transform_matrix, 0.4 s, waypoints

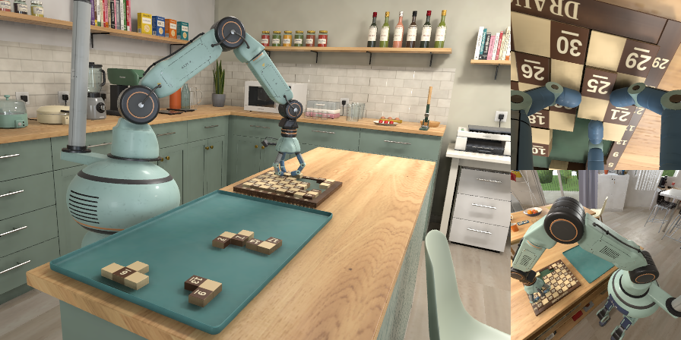R 399 -344 879, 0 0 -100, 95 -32 0, 36, tips 0 -26 133, 23 13 133, -23 13 133. Base. Camera -940 -890 1245, 87 44 -24, 46 -89 5
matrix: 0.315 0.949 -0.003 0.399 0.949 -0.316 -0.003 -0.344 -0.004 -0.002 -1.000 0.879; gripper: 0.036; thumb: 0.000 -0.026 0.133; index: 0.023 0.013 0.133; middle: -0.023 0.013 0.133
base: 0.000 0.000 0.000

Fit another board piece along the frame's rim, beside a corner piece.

matrix: 0.329 0.944 -0.002 0.399 0.944 -0.329 -0.007 -0.343 -0.008 0.001 -1.000 0.879; gripper: 0.041; thumb: 0.000 -0.030 0.133; index: 0.026 0.014 0.133; middle: -0.026 0.014 0.133
